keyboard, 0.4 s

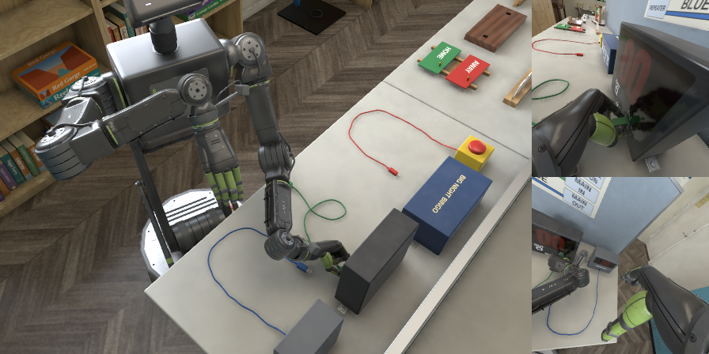R -86 890 683, 0 100 0, 45 0 -89, 96, tips 15 -12 123, 21 106 124, 4 106 125, -13 107 122, -28 104 102. L 226 1232 619, 56 69 -46, -64 0 -77, 1, tips 11 -38 122, 15 -64 126, 7 -45 63, -10 -43 56, -22 -42 51. Base. Camera 1279, 0 79 61, 100 0 0

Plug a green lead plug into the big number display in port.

R> d1 f1 s2 L> a3 r1 w5 i1 q1 z10 thumb -5 32 10 index -6 -37 12 middle 0 1 2 ring 0 1 1 B 1 0 -0.1
